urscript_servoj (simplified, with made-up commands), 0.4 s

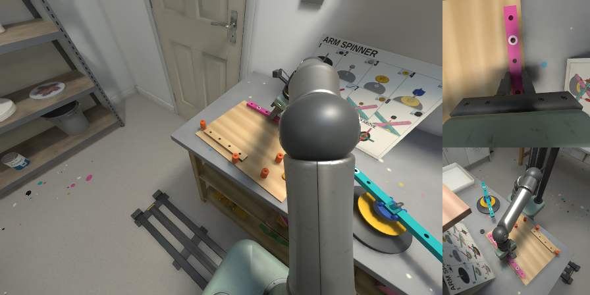R joints -55 37 -40 80 42 67 -77, 554 353 32, 4 30 -95, 99 -12 0, 23. Torso joints 306. Base. Camera -7 197 491, 49 38 -78, 61 -79 0
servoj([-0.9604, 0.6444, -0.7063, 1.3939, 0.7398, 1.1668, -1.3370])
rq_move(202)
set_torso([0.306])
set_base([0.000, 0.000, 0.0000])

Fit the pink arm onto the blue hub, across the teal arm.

servoj([-1.0358, 0.5441, -0.8308, 1.3752, 0.6820, 1.2507, -1.1294])
rq_move(225)
